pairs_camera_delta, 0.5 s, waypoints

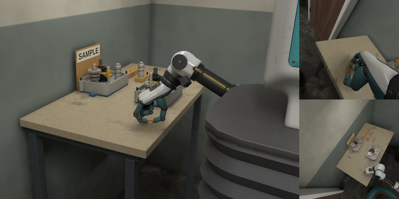R 1 77 1048, -3 93 36, -99 1 -13, 10, tips 17 29 107, 18 63 108, 7 44 64, -9 41 57, -21 41 52. Base. Camera 1261, 4 -93 -36

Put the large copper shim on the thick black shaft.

position x=+1 y=-12 z=+0 rotation rx=+0.1 ry=-0.1 rz=+0.1 grip=-10 thumb thumb_x=+1 thumb_y=+4 thumb_z=-2 index index_x=+1 index_y=-5 index_z=-3 middle middle_x=+0 middle_y=+1 middle_z=-1 ring ring_x=-1 ring_y=+1 ring_z=-1 little little_x=+0 little_y=+0 little_z=-1 | base forward=+0 left=+0 turn_left=+0.0
